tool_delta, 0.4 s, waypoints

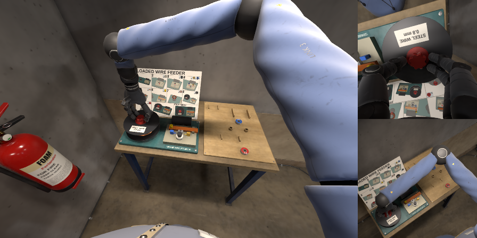R -210 500 517, 0 100 -1, -91 0 42, 52, tips 0 -38 176, 15 36 178, -15 36 178. Camera 613, 0 71 71, 100 0 0

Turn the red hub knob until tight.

R502500500500501407501t500500500i500501500m500501500
